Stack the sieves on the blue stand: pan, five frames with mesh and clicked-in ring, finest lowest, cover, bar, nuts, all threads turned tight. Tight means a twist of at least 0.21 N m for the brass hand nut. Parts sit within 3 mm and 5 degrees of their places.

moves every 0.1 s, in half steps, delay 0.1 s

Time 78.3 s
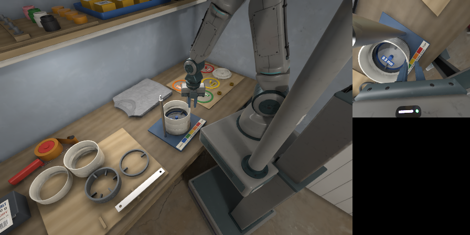C546 R518642409500600500600500499017e554507382

R579480570500468500500
R572496581500464500500
R556514589500462500500
R542528593500462500500
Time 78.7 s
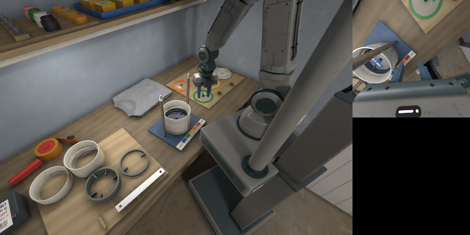C546 R534637422499600500598501520038e564505384

R527540595500462500500
R519546594500460500500
R513550593500460500500
R507554592502462500500
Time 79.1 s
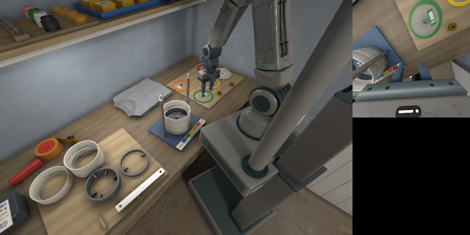C546 R541644441500600499589501546038e561510400

R505558594502462500500
R503560591502464500500
R504560585502468500500
R504560573502474500500
